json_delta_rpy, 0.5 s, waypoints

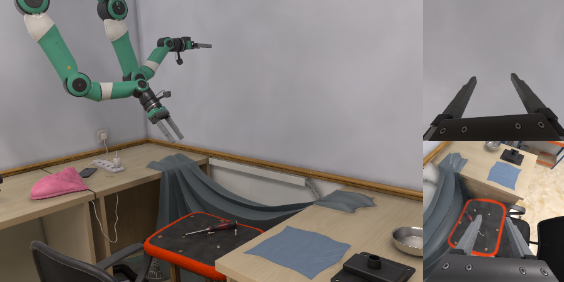R 340 90 1082, 62 0 -79, 1 -100 0, 53. L 173 673 1427, 34 94 -7, -94 34 0, 80. Base. Camera 1131 -1148 1399, -45 87 -22, 89 45 -5

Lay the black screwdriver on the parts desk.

{"right": {"position": {"x": -0.6, "y": 0.0, "z": -0.1}, "rotation": {"roll": 0.1, "pitch": 0.1, "yaw": 0.0}}, "left": {"position": {"x": -0.6, "y": 0.5, "z": 0.2}, "rotation": {"roll": 0.0, "pitch": 0.0, "yaw": 0.2}}, "base": {"forward": 28.3, "left": -3.5, "turn_left": 5.0}}
